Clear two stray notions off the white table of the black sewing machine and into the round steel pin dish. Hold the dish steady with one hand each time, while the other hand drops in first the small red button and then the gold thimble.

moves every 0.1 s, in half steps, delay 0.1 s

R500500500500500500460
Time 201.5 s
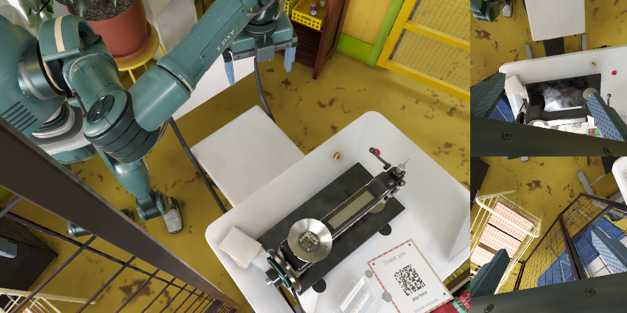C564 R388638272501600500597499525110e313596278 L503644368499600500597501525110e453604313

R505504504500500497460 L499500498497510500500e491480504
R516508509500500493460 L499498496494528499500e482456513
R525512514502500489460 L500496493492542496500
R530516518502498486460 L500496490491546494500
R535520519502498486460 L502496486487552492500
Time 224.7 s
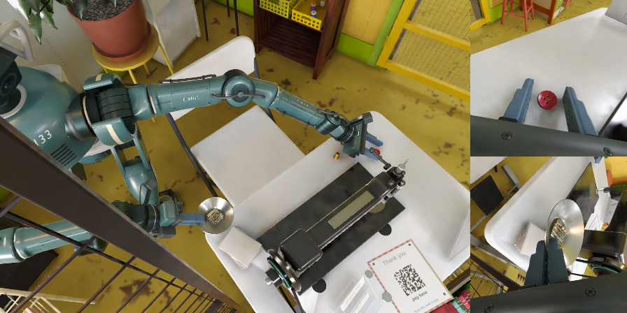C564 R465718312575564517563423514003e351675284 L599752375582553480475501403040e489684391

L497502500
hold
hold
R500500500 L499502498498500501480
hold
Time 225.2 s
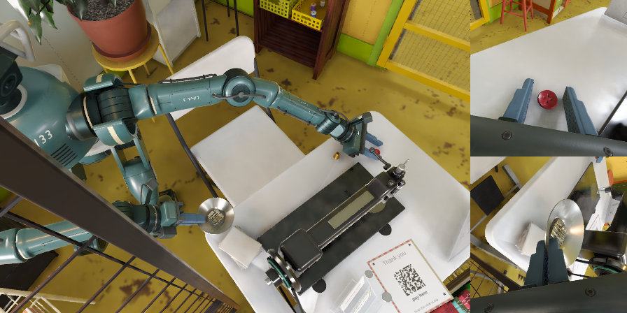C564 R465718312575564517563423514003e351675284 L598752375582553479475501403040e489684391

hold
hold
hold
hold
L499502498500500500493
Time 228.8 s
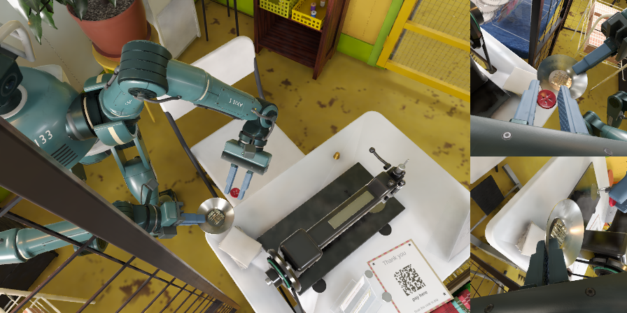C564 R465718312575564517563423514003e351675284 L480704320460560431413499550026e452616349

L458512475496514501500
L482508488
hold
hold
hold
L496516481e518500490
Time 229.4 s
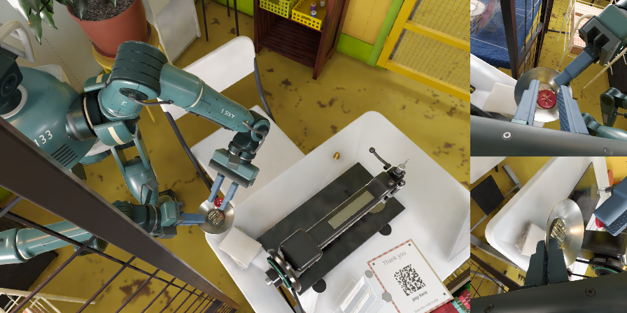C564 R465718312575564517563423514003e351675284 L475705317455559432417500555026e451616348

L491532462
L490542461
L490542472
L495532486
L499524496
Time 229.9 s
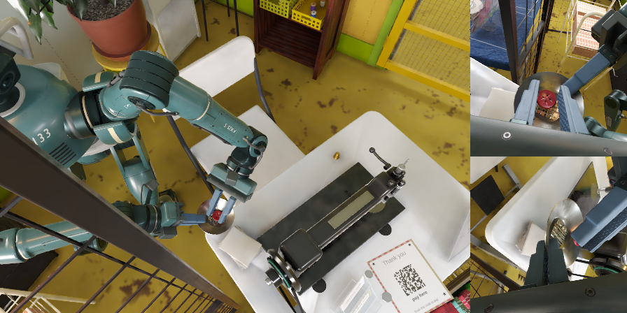C564 R465718312575564517563423514003e351675284 L473714309455559432417500555026e457619344

L502512499
L500504500
hold
hold
L500500500500500500510
L500500500500500500508
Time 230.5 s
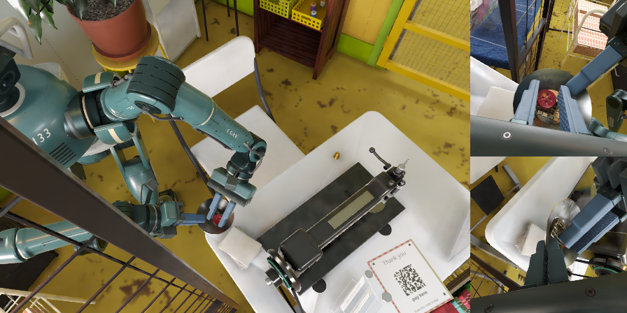C564 R465718312575564517563423514003e351675284 L473717309455559432417500555026e458620344

hold
hold
L504496502
L517476517500498500500
L537460535500492500500
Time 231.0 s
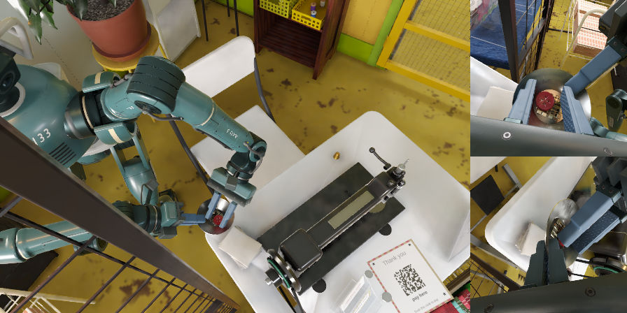C564 R465718312575564517563423514003e351675284 L474716310455559432416500555034e457619345

L565470554497468500500
L590494566497444500500
L606510577497432500500
L611518581497428500500e535522519
L613524584497428500500e538530512
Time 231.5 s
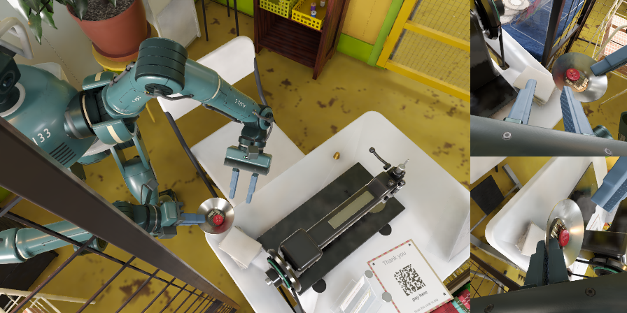C564 R465718312575564517563423514003e351674284 L495712326487557419401501516034e463620354

L617528587497428500500e541534517
R500498500 L618528591496428498500e543540509
L617528594496430498500e539540510
L617530594499430498500e535536522
L615530595497428500500
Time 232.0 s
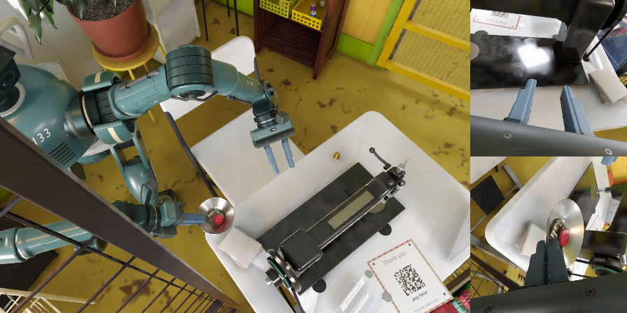C564 R465718312575564517563423514003e351675284 L525720350539555426412501453034e473630359

L615528598496426498500
L612530597496428498500
L600536584497438500500e528536522
L584540563497450500500e525538522
L561544531499470498500e524540517
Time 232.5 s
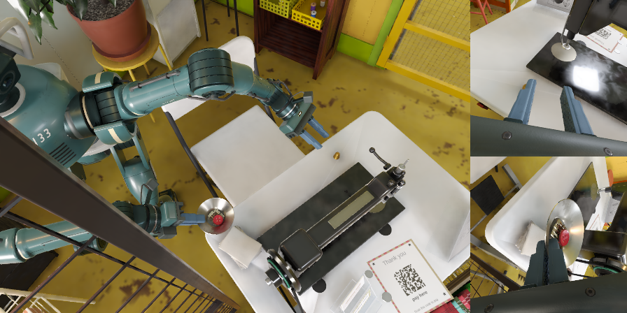C564 R465718312575564517563423514003e351675284 L554729374575553461454500411034e481639365

L539544504500488500500e521538512
L518528495e513524508
L505510497e504508502
hold
hold
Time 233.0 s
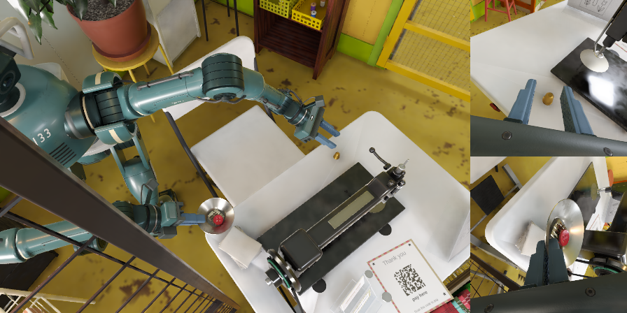C564 R465718312575564517563423514003e351674284 L561736376578553468462499407034e484645367

hold
hold
L510524490502500499500
L519548482
L521560481
L517552483
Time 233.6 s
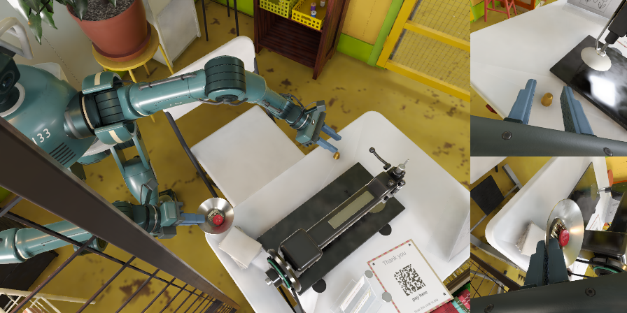C564 R465718312575564517563423514003e351674284 L564742374579553468462500407034e487651369

L514538488e511530522
L510526493
L505512497
L502504499
hold
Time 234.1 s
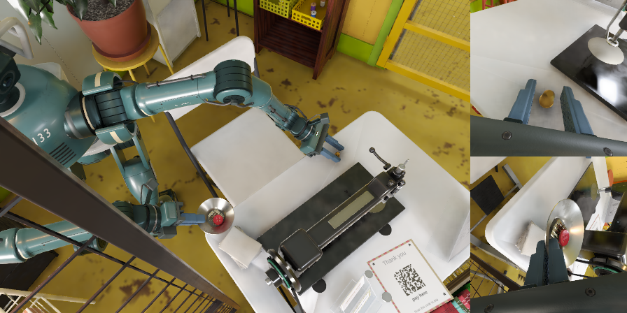C564 R465718312575564517563423514003e351674284 L567750371579553468462500407034e488656373

hold
L500500500500500500475
hold
hold
hold
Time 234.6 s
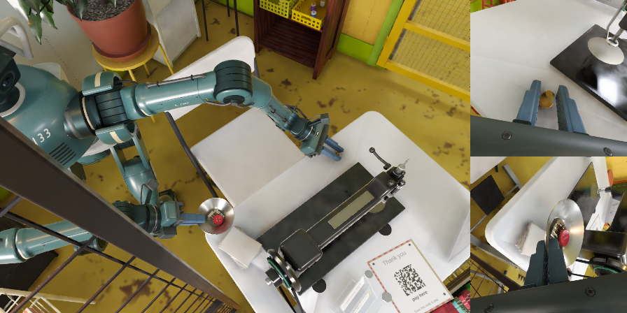C564 R465718312575564517563423514003e351674284 L567750371579553468462500407017e488656373

L498498501
hold
hold
hold
L485468496
L465436492500504500500
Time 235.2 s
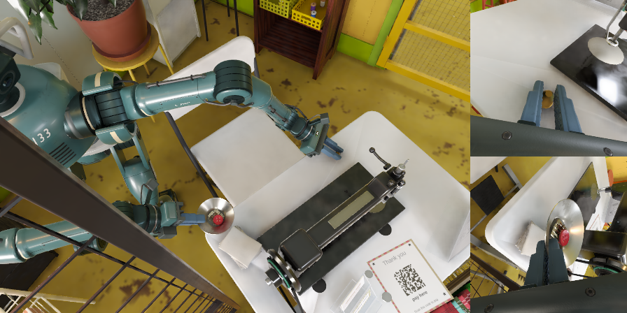C564 R465718312575564517563423514003e351675284 L566750371579553468462500407016e488654371

L438420470503528500500e470428467
L414428450503552500500
L397438433503564500500
L388444424504570502500e469450473
L383446421504572502500
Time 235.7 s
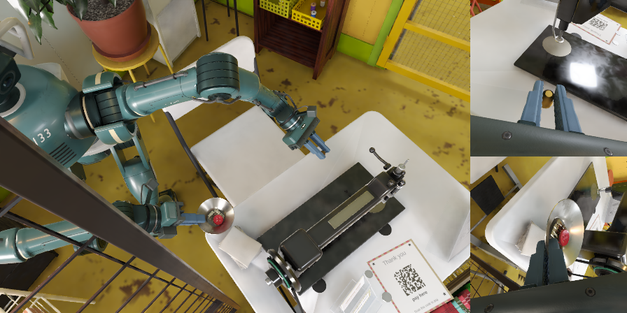C564 R465718312575564517563423514003e351675284 L545731360562554443431502427016e479637362

L379448421501574502500
L377450422501574502500
L376450424504574502500
L375450426504572502500e451460461
L375450429504572502500
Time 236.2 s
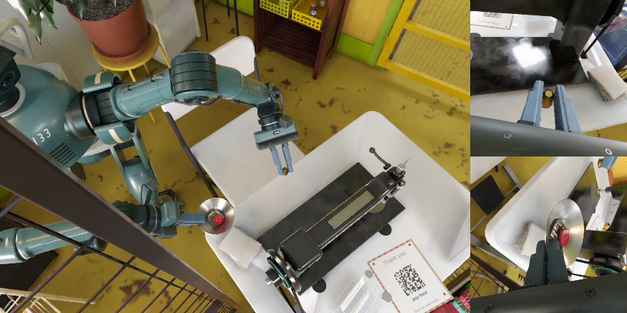C564 R465718312575564517563423514003e351675284 L514717340514557419401502484016e468626352

L376450431501574502500
L378454434501574502500
L390462440502566503500
L406474449504558502500
L431494458501538502500
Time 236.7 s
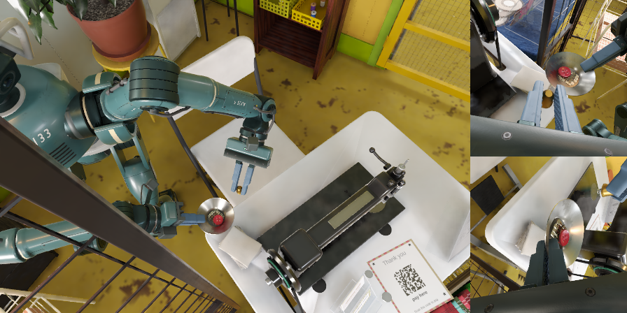C564 R465718312575564517563423514003e351675284 L483705323464559427410500544016e453618341

L458512468500518500500
L479514483
hold
hold
hold
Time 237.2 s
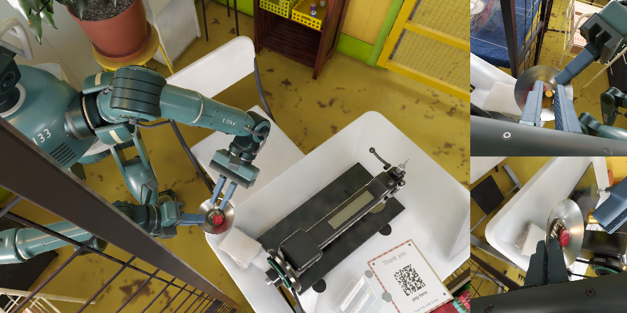C564 R465718312575564517563423514003e351675284 L475706317455559433417500555016e451619339

hold
L488508494
L476518487
L476524487
L485526493
L493524497
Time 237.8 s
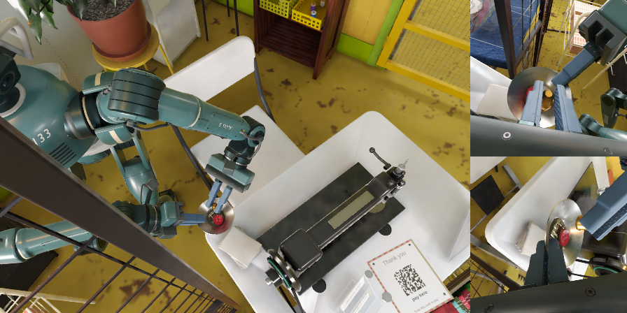C564 R465718312575564517563423514003e351675284 L471710315455559433417500555016e451620337

L499518498
L500508500
L500502500
hold
hold
L500500500500500500540
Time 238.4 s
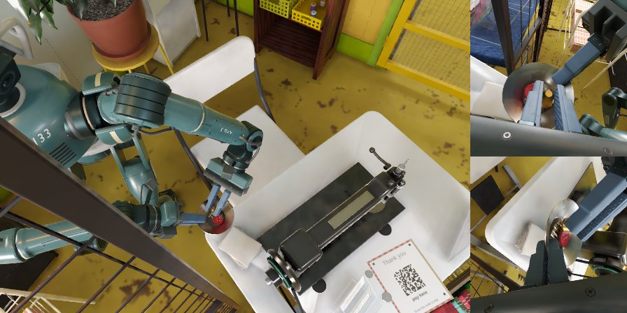C564 R465718312575564517563423514003e351675284 L471713315455559433417500555016e452621336

L500500500500500500540
L500500500500500500540
L500500500500500500540
L500500500500500500540
L500500500500500500540
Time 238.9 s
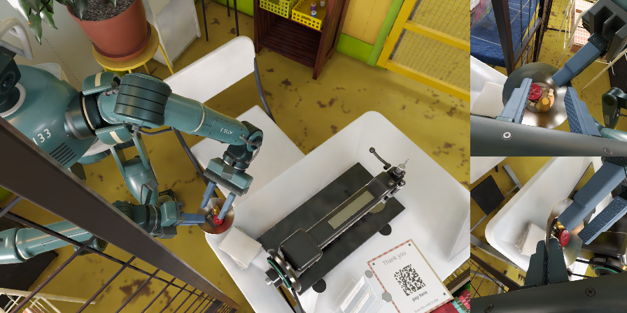C564 R465718312575564517563423514003e351675284 L471713315455559433417500555053e452621336

L500500500500500500540
L500500500500500500540
L500498500500500500538
hold
hold
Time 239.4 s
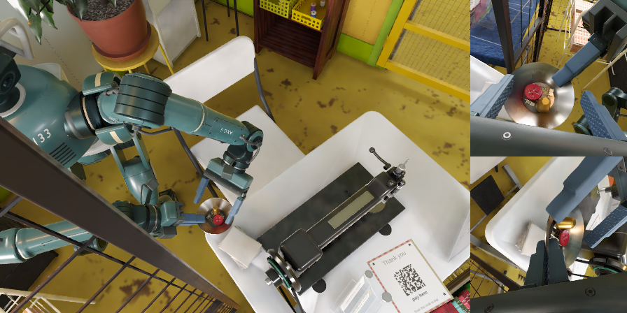C564 R465718312575564517563423514003e351675284 L471713315455559433417500555098e452621336

L498500501
hold
L500500500
L501506494
L502516486
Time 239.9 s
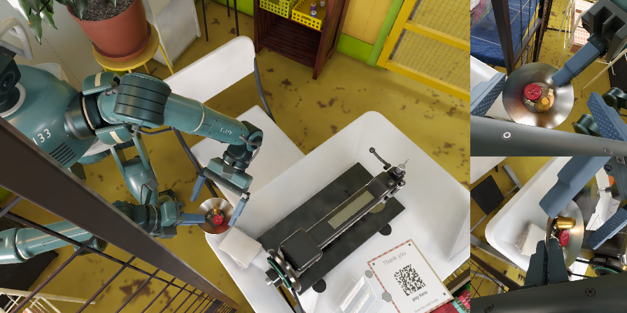C564 R465718312575564517563423514003e351675284 L471714314455559433417500555109e453621336

L503522483
L502518486
L500510490
hold
hold
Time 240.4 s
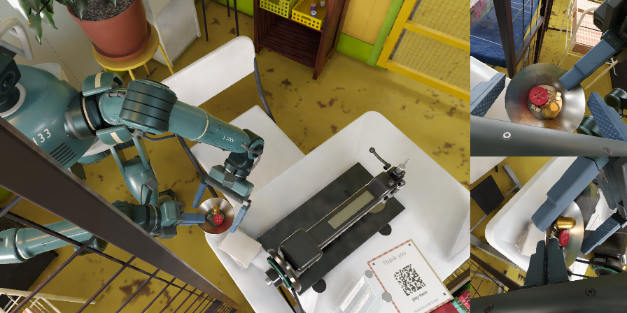C564 R465718312575564517563423514003e351675284 L471717311455559433417500555109e454623335

L500500500
hold
L500500500499500498478
hold
hold
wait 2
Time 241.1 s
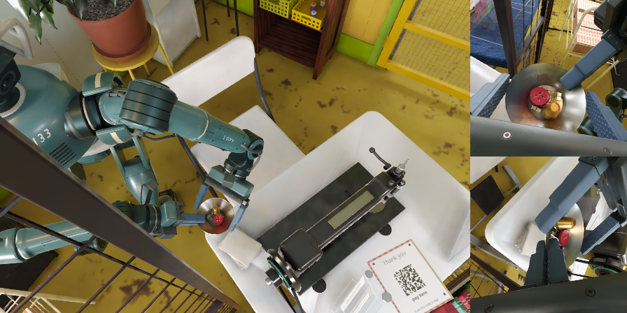C564 R465718312575564517563423514003e351675284 L471717311456559432417501555099e454623335

hold
R500498500500500500522
hold
hold
hold
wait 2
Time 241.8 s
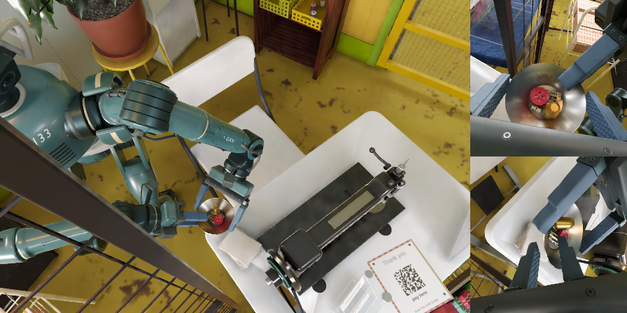C564 R465718312575564517563423514025e351675284 L471718311456559432417501555099e454623335

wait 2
R493496497
R482486495
R464474494
R444468490
R434472485 L503492500
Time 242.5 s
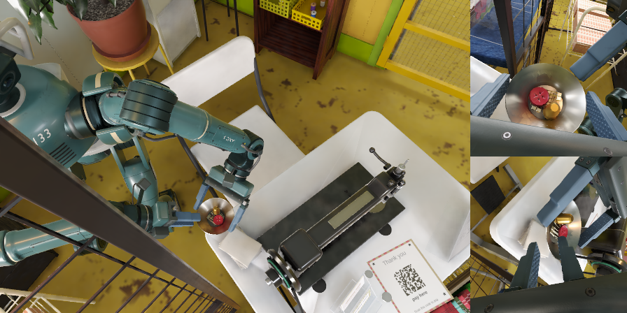C564 R458714311575564517563423514025e345670279 L471718311456559432417501555099e454623335

R432480484 L506482501
R440488488 L512466504
R451492490 L520450503
R469496495 L528438502
L540428498
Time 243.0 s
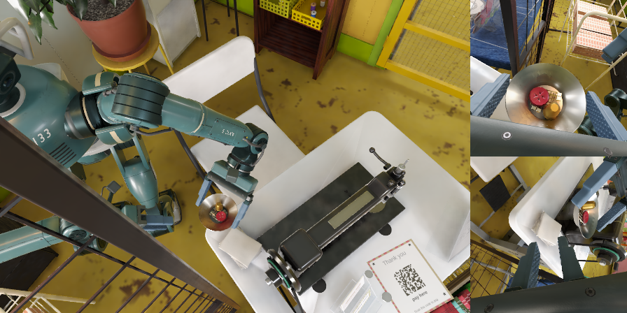C564 R444710307575564517562423514025e332667273 L476708312456559432417501555099e451619337

R497500500 L555430491
L569438481
L580452471
L585468465
L587482461
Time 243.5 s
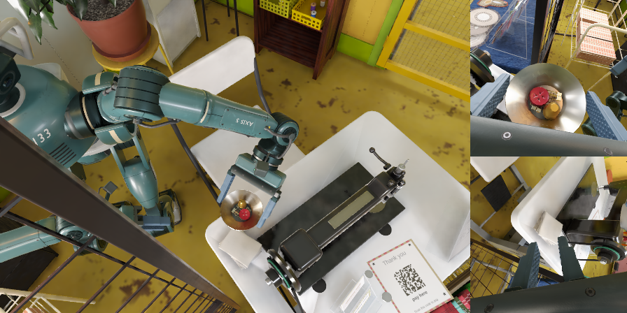C564 R444710307575564517563423514025e331667273 L495693306455559433417500555099e455621339

L588488458
L589492457
L589494457
L585496457
L579500459
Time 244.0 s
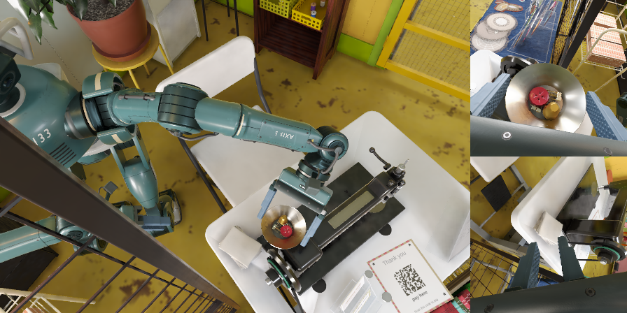C564 R444710307575564517563423514025e331667273 L518691295456560433417500555099e471636340

L563510468498500501500
L544526479
L526536489497498500500
R500500500 L511538495497498500500
L502532499
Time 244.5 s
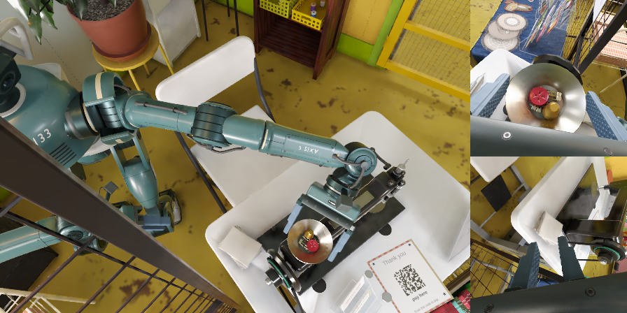C564 R444710307575564517563423514025e331667273 L529698290456559432416500555099e480653342

L500524500
L500514500
hold
hold
hold
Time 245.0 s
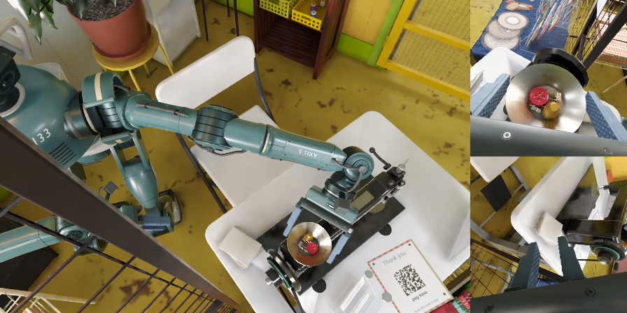C564 R444710307575564517563423514025e332667273 L529701290456558432417501555099e480654341

hold
L500500500500500500500
hold
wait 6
L500500500500500500511
hold
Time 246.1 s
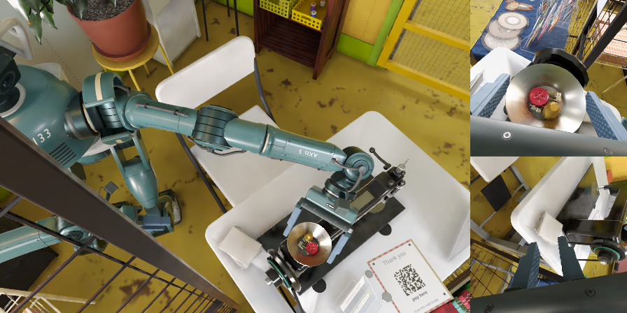C564 R444710307575564517563423514025e332667273 L529701290456559432417501555100e480653341

hold
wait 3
L500498500
L501488502501500502500
L501472504
L505450511
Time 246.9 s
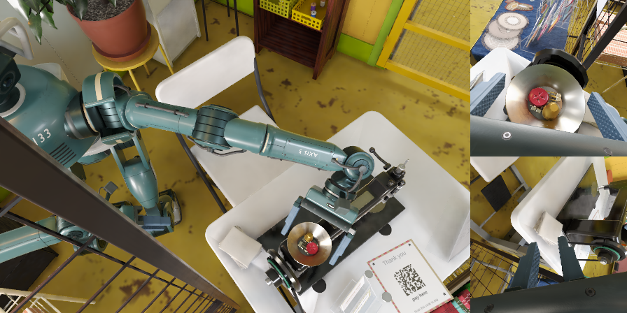C564 R444710307575564517563423514025e332667273 L529699290456559432417501555110e480653342

L511434519
L520432528
L522442531
L520456528
L513470522
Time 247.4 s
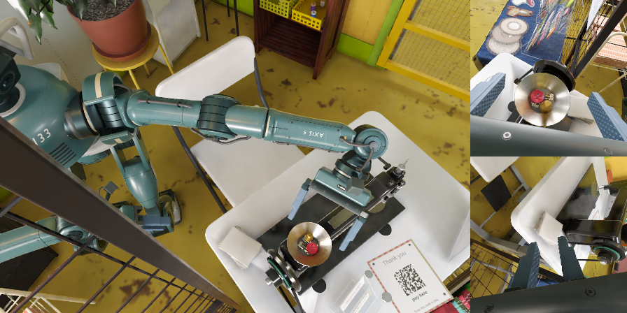C564 R444710307575564517563423514025e331667273 L533683296456559432416500555110e484655350

L506484513
hold
hold
hold
hold
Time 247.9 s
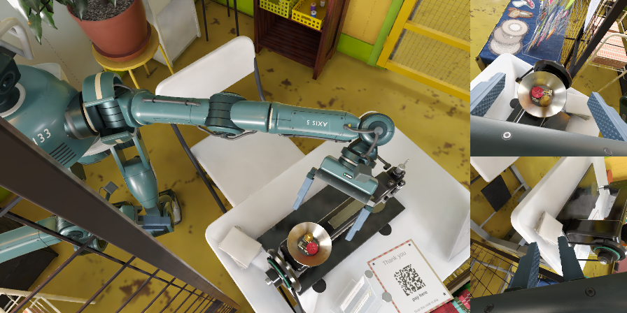C564 R444710307575564517563423514025e332667273 L534680299456559432416500555110e486657352

hold
hold
hold
hold
hold
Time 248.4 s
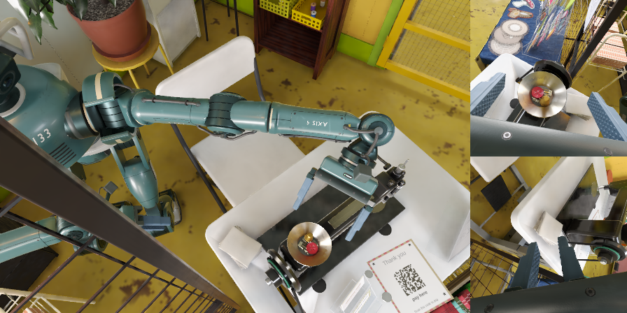C564 R444710307575564517563423514025e332667273 L534680299456559432416500555110e486657352

done
